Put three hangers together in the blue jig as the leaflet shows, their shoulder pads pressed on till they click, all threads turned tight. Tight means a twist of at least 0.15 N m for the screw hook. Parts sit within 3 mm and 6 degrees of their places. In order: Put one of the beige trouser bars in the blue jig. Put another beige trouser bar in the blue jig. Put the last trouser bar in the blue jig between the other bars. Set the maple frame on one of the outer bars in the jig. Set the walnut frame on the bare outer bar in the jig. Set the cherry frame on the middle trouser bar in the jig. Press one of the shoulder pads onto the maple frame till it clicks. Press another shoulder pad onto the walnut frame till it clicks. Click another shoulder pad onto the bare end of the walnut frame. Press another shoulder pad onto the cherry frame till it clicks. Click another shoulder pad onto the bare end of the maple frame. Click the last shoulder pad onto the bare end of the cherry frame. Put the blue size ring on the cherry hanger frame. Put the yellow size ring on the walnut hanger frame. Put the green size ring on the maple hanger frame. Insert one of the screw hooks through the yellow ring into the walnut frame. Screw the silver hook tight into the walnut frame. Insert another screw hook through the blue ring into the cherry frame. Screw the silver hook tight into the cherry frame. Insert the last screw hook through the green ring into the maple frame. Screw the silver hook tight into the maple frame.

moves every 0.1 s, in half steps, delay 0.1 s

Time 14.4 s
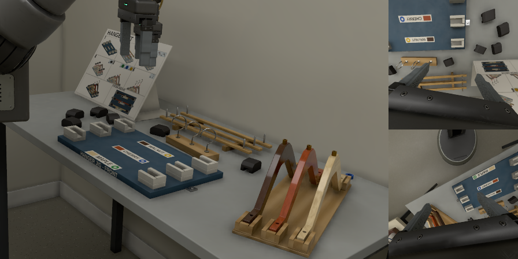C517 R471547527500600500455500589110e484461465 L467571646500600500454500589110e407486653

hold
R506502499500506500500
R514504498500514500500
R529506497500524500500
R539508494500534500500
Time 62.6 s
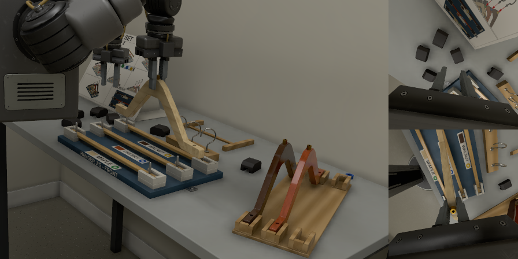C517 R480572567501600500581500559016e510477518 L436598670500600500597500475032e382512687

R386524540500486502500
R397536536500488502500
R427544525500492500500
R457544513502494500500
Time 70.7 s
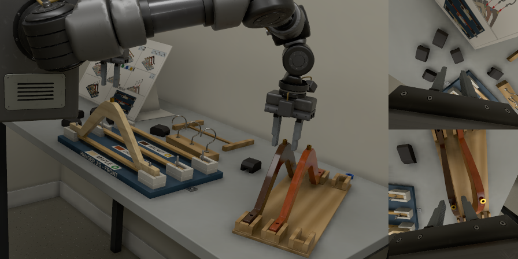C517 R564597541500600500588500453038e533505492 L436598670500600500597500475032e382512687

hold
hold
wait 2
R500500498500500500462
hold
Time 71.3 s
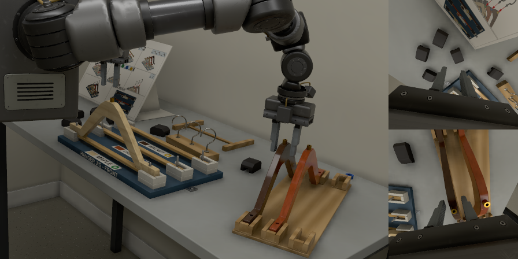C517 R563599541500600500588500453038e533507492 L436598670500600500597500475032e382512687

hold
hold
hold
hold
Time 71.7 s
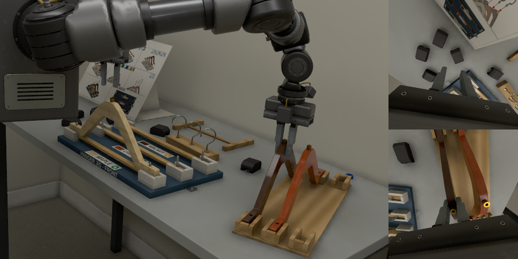C517 R564599541500600500588500453016e533507492 L436598670500600500597500475032e382512687

R500496500
R500480500
R500458500500498500500
R498434502500492500500e486452502
R493418505500484500500
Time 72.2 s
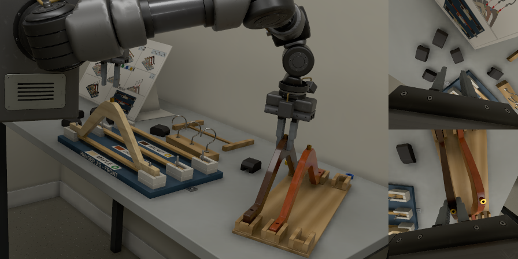C517 R564593541500600500589500454016e532503491 L437598670500600500597500475032e382512687

R481404515500474500500
R467398527500466500500
R448408544500462500500
R430430558498462500500
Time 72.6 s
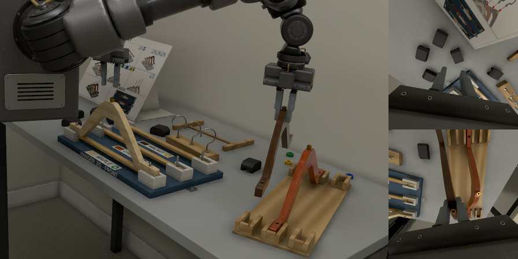C517 R560577545500600500595500470016e528494492 L437598670500600500597500475032e382512687

R416460570498464500500
R409480576500466500500
R404492580500466502500
R402494581500468502500
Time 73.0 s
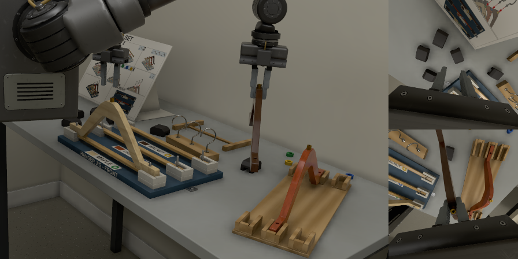C517 R544569558500600500600500493016e523486500 L436598670500600500597500475032e382512687

R406494578500470500500
R411492575502470500500
R418492568502472500500
R420492566500472502500e462486559
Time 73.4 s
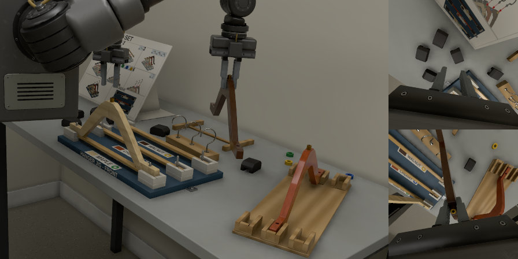C517 R526568573500600500599500514016e518484511 L436598670500600500597500475032e382512687

R416492570500472500500e455486566
R409492574500470500500e448488571
R402496581500468500500
R402498581500468500500
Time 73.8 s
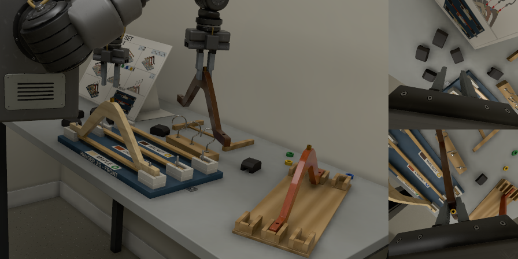C517 R510567586500600500595500532016e510482523 L437598670500600500597500475032e382512687

R404508580500466500500
R409522574502464500500
R425548561502462500500
R446566546502464500500
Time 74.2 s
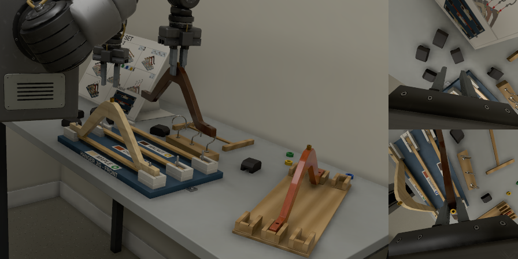C517 R492570601500600500585500553016e498483538 L436598670500600500597500475032e382512687

R469570527500472500500
R486558512500482500500
R498534502
R498514498
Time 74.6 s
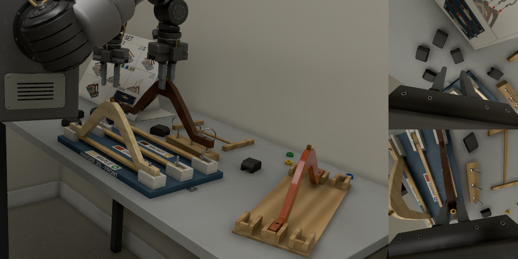C517 R486582606500600500575500567016e494490547 L436598670500600500597500475032e382512687

hold
hold
hold
R500502498
R498504498
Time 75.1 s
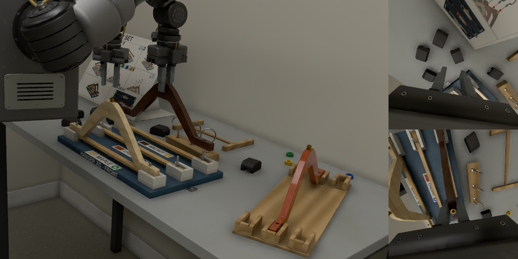C517 R486583606500600500574500567016e495491547 L436598670500600500597500475032e382512687

R498506498
R498506500
R500508500
R500510500
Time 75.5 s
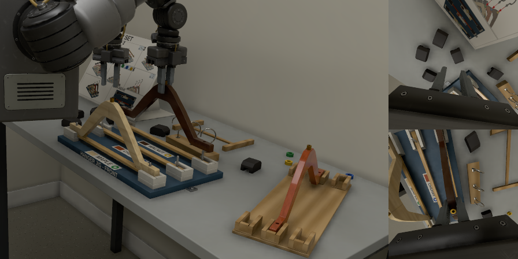C517 R486584606500600500574500567016e495492547 L436598670500600500597500475032e382512687

R500512498
R500514498
hold
hold
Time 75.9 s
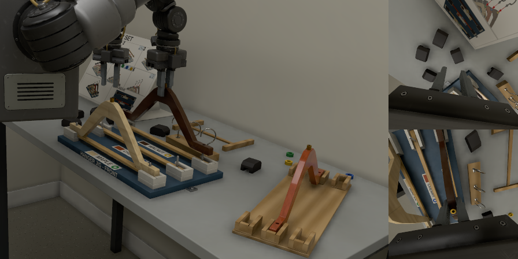C517 R486586606500600500574500567016e495493548 L436598670500600500597500475032e382512687

hold
R500508498
R500514498
R500520498
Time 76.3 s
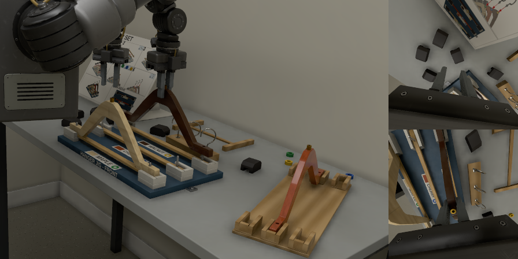C517 R486588606500600500574500567016e496495548 L436598670500600500597500475032e382512687

R500518500
R500514500
R500512500
R500508498
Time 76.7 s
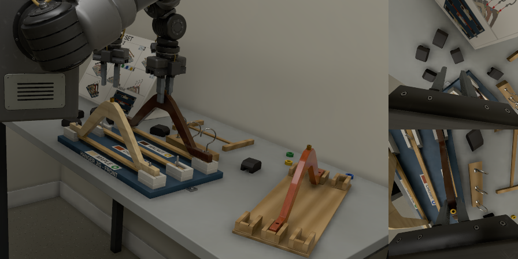C517 R486591606500600500574500567016e496496549 L436598670500600500597500475032e382512687

R500506498
R500504498
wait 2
R500506498500500502522
hold
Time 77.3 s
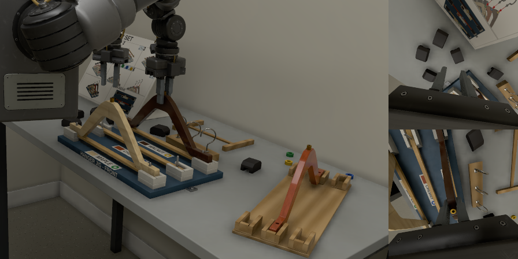C517 R486592606501600500574500567016e496497549 L436598670500600500597500475032e382512687

hold
hold
hold
hold
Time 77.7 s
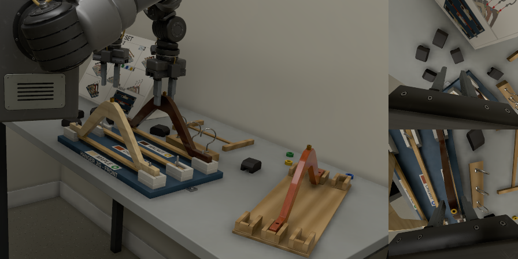C517 R486592606500600500574500567038e496497549 L437598670500600500597500475032e382512687

R500486500
R500464500
R502440498500502500500
R503428494500506500500
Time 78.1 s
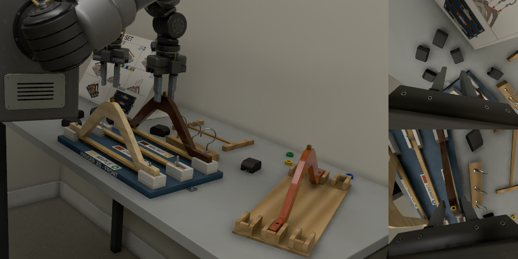C517 R486588606500600500574500567038e496496548 L437598670500600500597500475032e382512687

R519432483500516500500
R545444463500528500500
R572462441500536500500
R591476427500538500500
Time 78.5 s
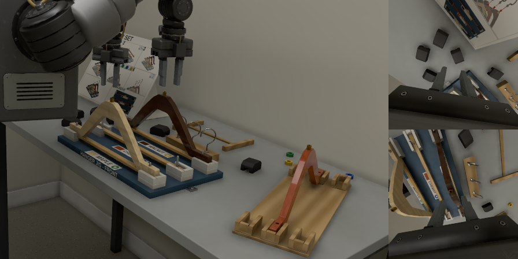C517 R491576602500600500582500557038e497488543 L436598670500600500597500475032e382512687

R598488421500536500500
R600496421500534500500
R600500421498532500500
R598502421498532500500
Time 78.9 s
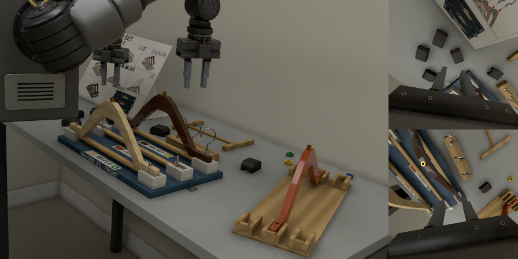C517 R510574587500600500593500536038e509486528 L436598670500600500597500475032e382512687

R598502421500530500500
R598502421500530500500
R600502419500530500500e533502430
R598504421500530500500
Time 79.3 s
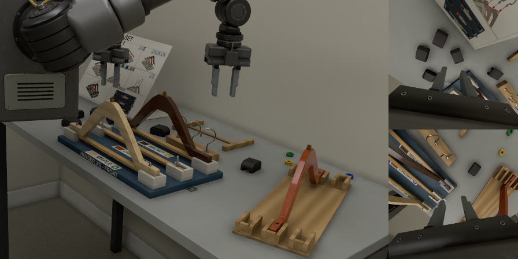C517 R531575570500600500599500514038e520487511 L436598670500600500597500475032e381512687

R598504421500530500500
R598504421500530500500
R600502421498532500500
R600502421500532500500
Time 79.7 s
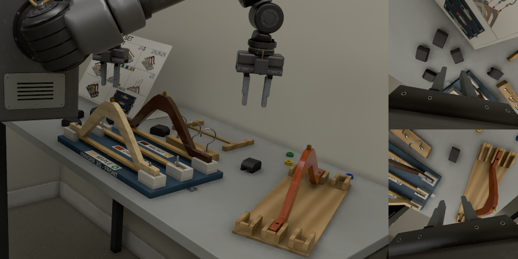C517 R549575555499600500600501494038e525489500 L436598670500600500597500475032e382512687

R600502421500534498500
R598506421500536498500
R593514426498536498500
R584526430498538500500
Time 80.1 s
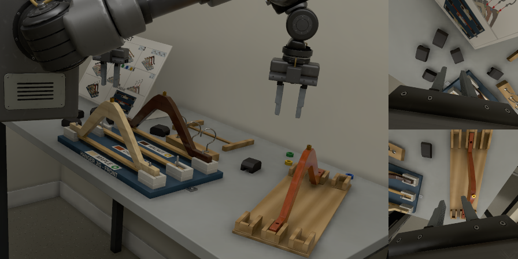C517 R566576542500600500597501474038e527492494 L436598670500600500597500475032e382512687

R565536450500534500500
R537540470500528500500
R516532488500516498500
R505516497
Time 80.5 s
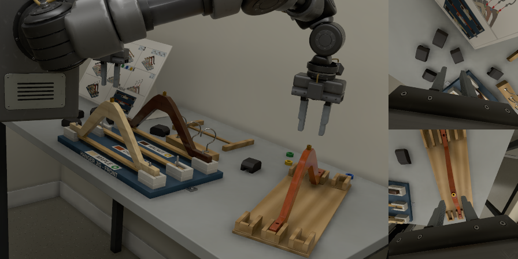C517 R577583533499600500589501455038e531499493 L437598670500600500597500475032e382512687

R500504500500502498500
hold
hold
R501520504
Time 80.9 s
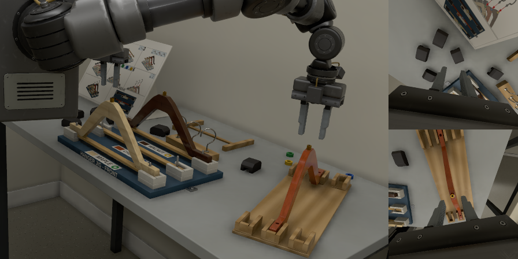C517 R577584533500600500588500453038e531500492 L436598670500600500597500475032e382512687

R501540508
R499556508
R499558504
R500554500
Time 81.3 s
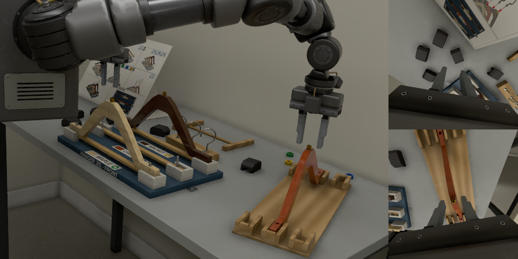C517 R577593534500600500588500453038e533506493 L436598670500600500597500475032e382512687

R500546498
R500528500500500500500e506526501
hold
hold
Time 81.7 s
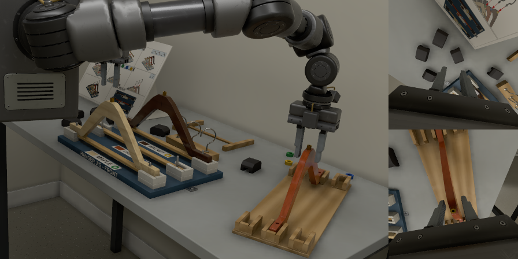C517 R577599534500600500588500453038e534510493 L436598670500600500597500475032e382512687

hold
hold
hold
R500500498500500500462
hold
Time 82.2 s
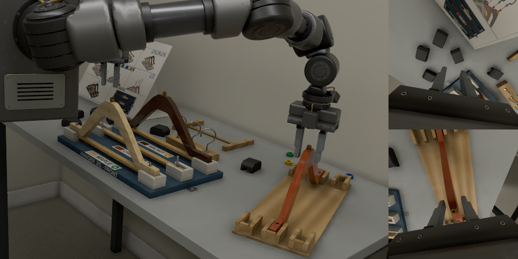C517 R577599534500600500588500453038e534511493 L436598670500600500597500475032e382512687

hold
hold
hold
hold
R500488500
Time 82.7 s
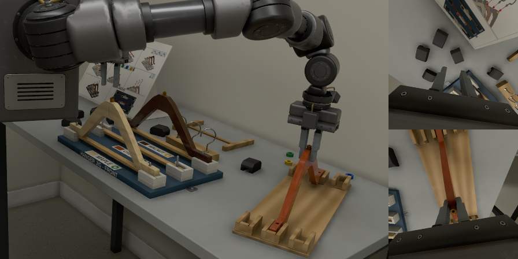C517 R577599534500600500588500453016e534511493 L436598670500600500597500475032e382512687

R500470500
R498446500500494500500
R496426501500486500500
R486414500500474500500
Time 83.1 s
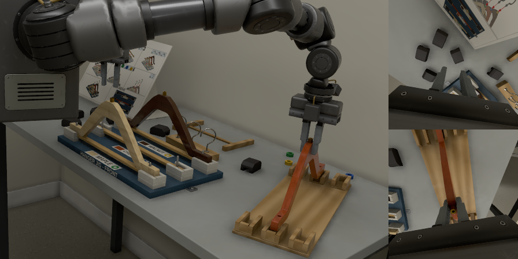C517 R577593534500600500589500455016e533508493 L437598670500600500597500475032e382512687

R472408499500466500500
R452412496500458500500
R434420497500456500500
R415438497500456500500
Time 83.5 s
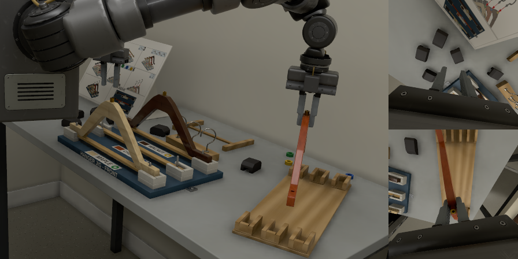C517 R571576534500600500597500477016e530496490 L437598670500600500597500475032e382512687

R397454496500456502500
R385466496500456502500
R375472498500456502500
R374476500500456502500
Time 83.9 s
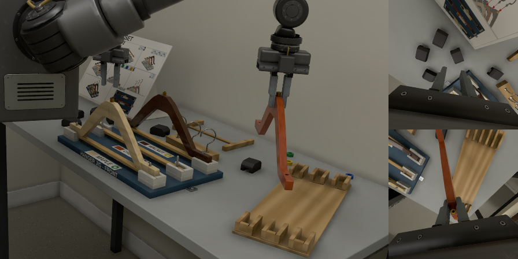C517 R551568533501600500600499506016e526486480 L436598670500600500597500475032e382512687

R372478504500456502500e479466476
R372480514500456502500
R375482522500456502500
R378488539500460502500
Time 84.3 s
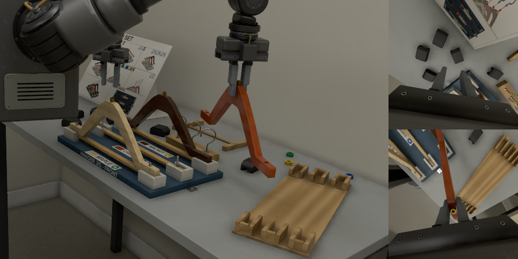C517 R525563535501600500593499538016e521478475 L436598670500600500597500475032e382512687

R385496559500464502500
R395506576500472502500e484484589
R403514588500478502500e481490606
R408518595500484502500e478496614
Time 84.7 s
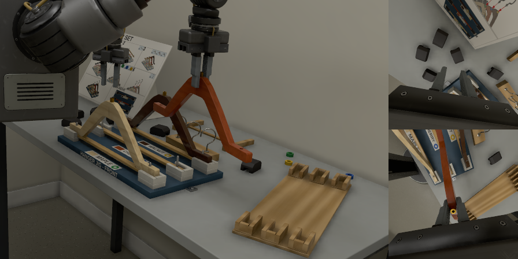C517 R507563546500600500584500554016e519475485 L436598670500600500597500475032e382512687

R413522597502488500500e473504617
R415522600502490500500
R417524598502490500500
R419526600500490500500
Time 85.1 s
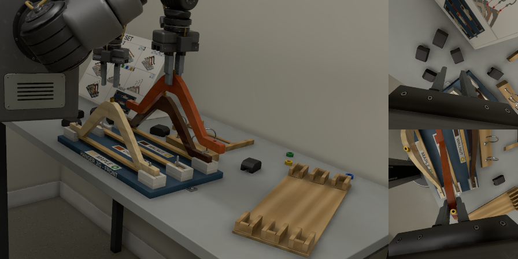C517 R491567564500600500579500561016e514475507 L436598670500600500597500475032e382512687

R421530599500492500500
R424536597502494500500
R429544590502494500500
R444550572502494500500
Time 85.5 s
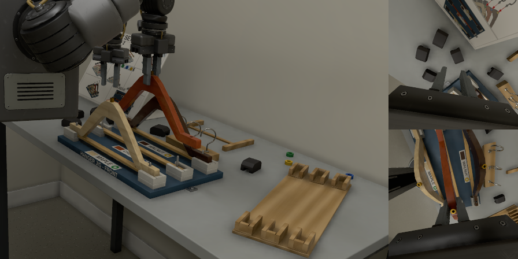C517 R476573583500600499576500565016e504480529 L436598670500600500597500475032e382512687

R464552545
R485540520
R497522504e496510510
hold
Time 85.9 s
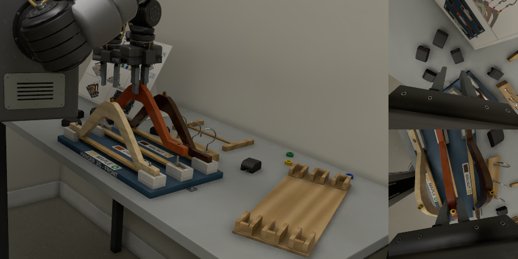C517 R469582591500600500574500567016e498487542 L436598670500600500597500475032e382512687

hold
hold
R500502502
R502504502
